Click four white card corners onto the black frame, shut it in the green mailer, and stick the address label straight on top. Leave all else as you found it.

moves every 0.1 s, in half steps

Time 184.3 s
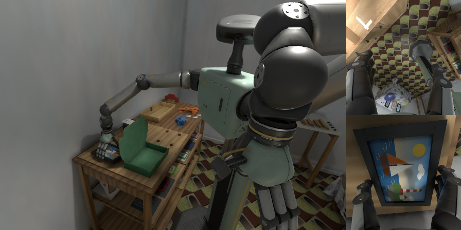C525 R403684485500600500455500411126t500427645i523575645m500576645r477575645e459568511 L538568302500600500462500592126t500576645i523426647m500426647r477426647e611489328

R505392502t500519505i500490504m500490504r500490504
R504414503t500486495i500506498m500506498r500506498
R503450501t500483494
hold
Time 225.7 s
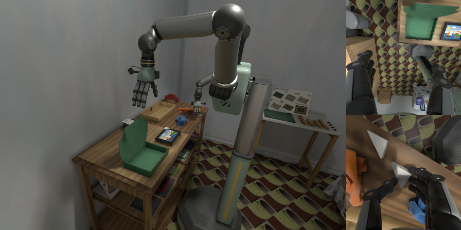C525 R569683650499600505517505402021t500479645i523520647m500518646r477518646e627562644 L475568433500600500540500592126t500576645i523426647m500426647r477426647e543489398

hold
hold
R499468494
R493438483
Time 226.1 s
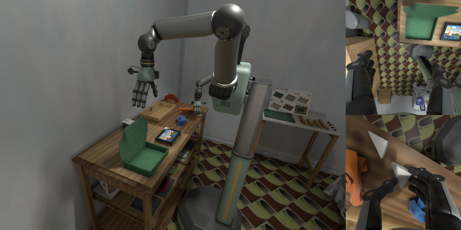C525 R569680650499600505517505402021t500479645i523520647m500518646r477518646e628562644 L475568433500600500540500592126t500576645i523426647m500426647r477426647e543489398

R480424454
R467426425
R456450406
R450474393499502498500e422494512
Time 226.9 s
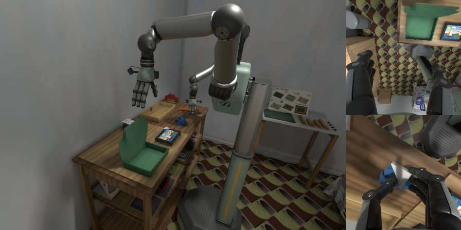C525 R551665612500600505516505401021t500479645i523520647m500518646r477518646e604560646 L475568433500600500540500592126t500576645i523426647m500426647r477426647e543489399

R450498386
R448500387e370512465
R447500388497502499500e364498450
R447498388e367492438
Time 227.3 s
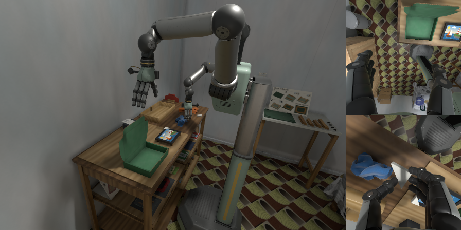C525 R539665587500600505516505401021t500479645i523520647m500518646r477518646e576562638 L475568433500600500540500592126t500576645i523426647m500426647r477426647e544489398

R449498389e377498427
R450498386e382494416
R450498386e388486406
R448498390500500500500e404492406
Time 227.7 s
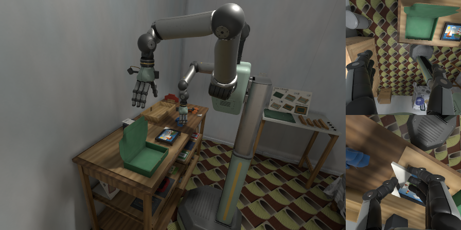C525 R527665563501600504515504401021t500479645i523520647m500518646r477518646e550560620 L475568433500600500540500592126t500576645i523426647m500426647r477426647e544489398

R450500390499500498500e420512402
R448498387e428510396
R449502389e435488392
R449508389498500501500e445494389
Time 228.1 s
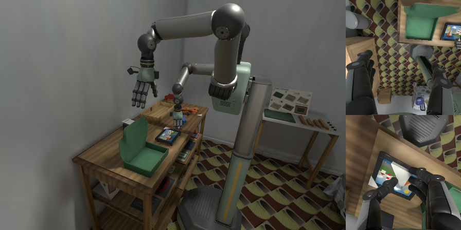C525 R516666538502600504515504401021t500479645i523520647m500518646r477518646e533560597 L475568433500600500540500592126t500576645i523426647m500426647r477426647e544489398

R454528398e460518396
R458550409
R474560443
R489554474e500554466
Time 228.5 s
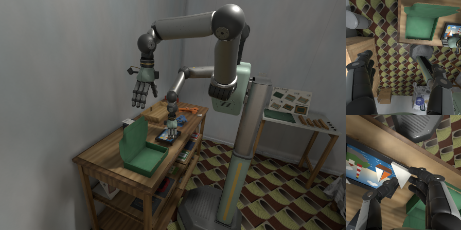C525 R507675519502600504515504401021t500479645i523520647m500518646r477518646e527567577 L475568432500600500540500592126t500576645i523426647m500426647r477426647e544489398

R500534496e504536491
R504512503
hold
hold
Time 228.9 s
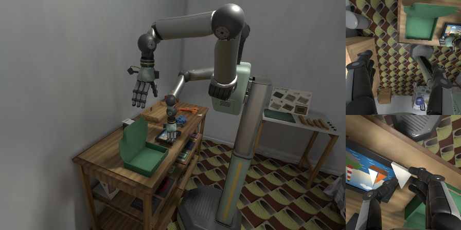C525 R507679519502600504515504401021t500479645i523520647m500518646r477518646e527571576 L475568433500600500540500592126t500576645i523426647m500426647r477426647e544489398

hold
hold
R504498503
R505498504
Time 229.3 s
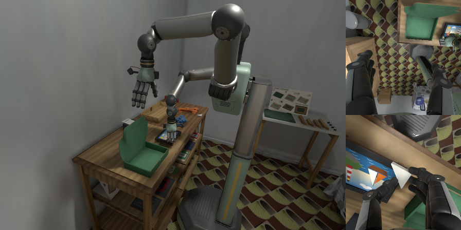C525 R507679518502600504515504401021t500479645i523520647m500518646r477518646e527571576 L475568432500600500540500592126t500576645i523426647m500426647r477426647e544489398

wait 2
R503498501
hold
R503500501
R501506502
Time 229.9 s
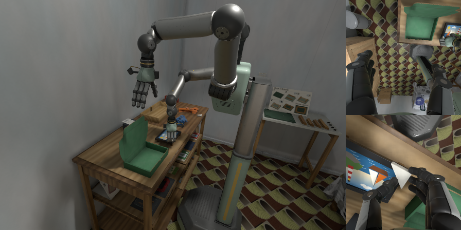C525 R507679519502600504515504401021t500479645i523520647m500518646r477518646e527571576 L475568432500600500540500592126t500576645i523426647m500426647r477426647e544489398

R501512502
R500516500
R500516500
R502512499
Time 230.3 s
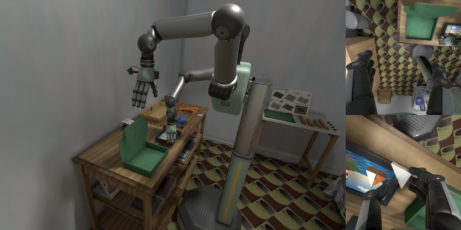C525 R506683519502600504515504401021t500479645i523520647m500518646r477518646e528573575 L475568433500600500540500592126t500576645i523426647m500426647r477426647e544489398

R501508502
R501504506
R500502509
R499500507
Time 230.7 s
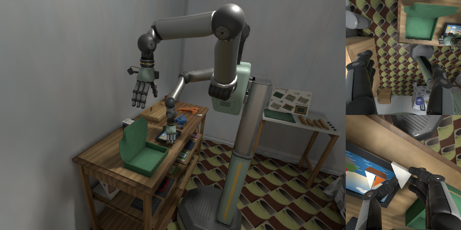C525 R506684520502600504515504401021t500479645i523520647m500518646r477518646e528574576 L475568432500600500540500592126t500576645i523426647m500426647r477426647e544489398

R501500506
hold
R503498501t500501500i500498500
Rt500499500i500499500
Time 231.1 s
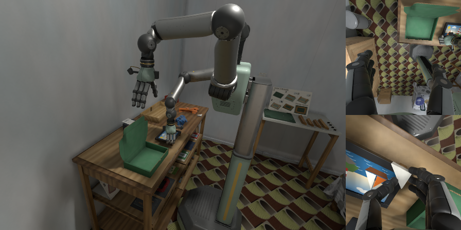C525 R506684520502600504515504401022t500479645i523520647m500518646r477518646e528574576 L475568433500600500540500592126t500576645i523426647m500426647r477426647e544489398

R504498498i500501500m500501500r500501500
Rt500499500
Rt500499500i500501500m500502500r500502500
Rt500499500i500501500m500502500r500502500
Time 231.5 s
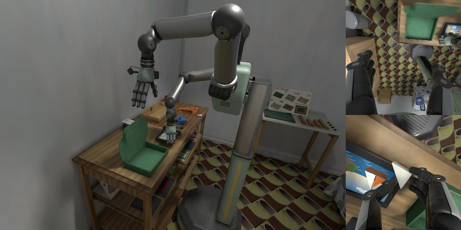C525 R506684520502600504515504401024t500478645i523522648m500519647r477519646e528574576 L475568433500600500540500592126t500576645i523426647m500426647r477426647e544489398

Rt500498500i500502500m500502500r500502500
Rm500502500
Ri500501499r500501500
Rr500502500
Ri500501499m500502500r500503500
Rt500499500i500501500
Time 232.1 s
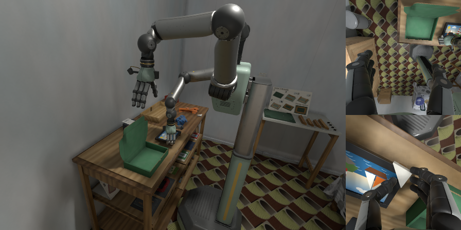C525 R506684520502600504515504401029t500476645i523523647m500522647r477522646e528574576 L475568433500600500540500592126t500576645i523426647m500426647r477426647e544489398

R502496499
hold
R503498501
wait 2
R501490502t500499500i500501500m500501500r500501501
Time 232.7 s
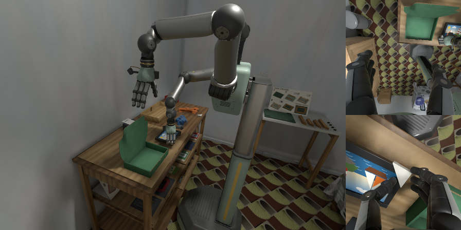C525 R506684520502600504515504401031t500475645i523524647m500523647r477523646e528574576 L475568433500600500540500592126t500576645i523426647m500426647r477426647e544489398

R500482504498498501500
R498480513496488502500
R494486519496478502500
R492494523496472502500
